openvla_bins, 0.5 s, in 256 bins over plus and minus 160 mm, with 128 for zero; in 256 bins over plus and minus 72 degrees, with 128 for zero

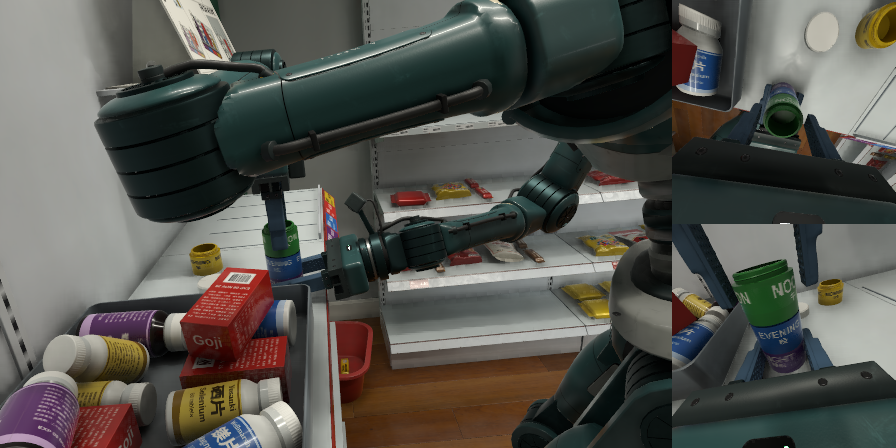R -78 83 682, -97 25 5, -4 -34 94, 48. L -79 10 657, 9 93 36, -9 -35 93, 61. Base. Camera 1202, -8 -94 -34

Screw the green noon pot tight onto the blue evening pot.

128 128 128 128 128 128 89 128 128 129 127 128 128 93 128 128 128
